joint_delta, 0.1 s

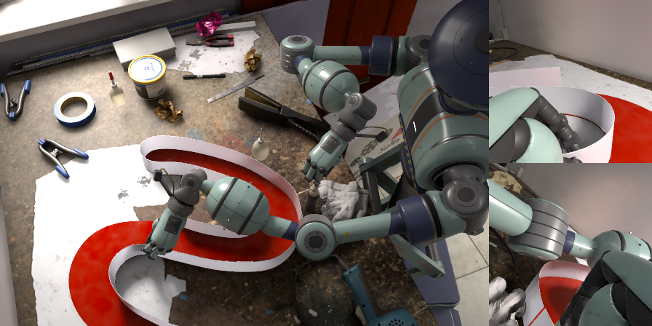R joints 83 14 -70 134 -133 91 -113, 368 105 1074, 19 18 -97, 69 67 26, 0, tips 21 44 80, 17 48 124, 6 43 75, -10 40 67. L joints 74 9 -51 49 2 -91 114, 801 239 997, 52 2 -85, -12 -99 -9, 0, tips 15 -39 124, 23 -52 124, 6 -52 124, -10 -44 56. Torso joints 381. Camera 566 769 2206, -1 -54 -84, -100 2 0

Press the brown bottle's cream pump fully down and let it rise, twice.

R488504485498487493498500t499501500i500502501m500500500r500500500 L502496500487501507499500t500490496i500503499m500504498r500500500
